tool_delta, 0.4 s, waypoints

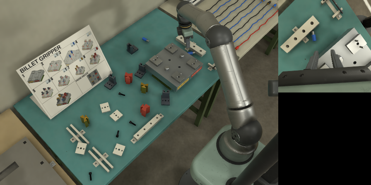R 261 1115 1091, 19 98 -7, 14 -10 -98, 34. Base. Camera 1251, 0 82 57, 100 0 0

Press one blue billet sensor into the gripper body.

R528457569495510492500 B500501500
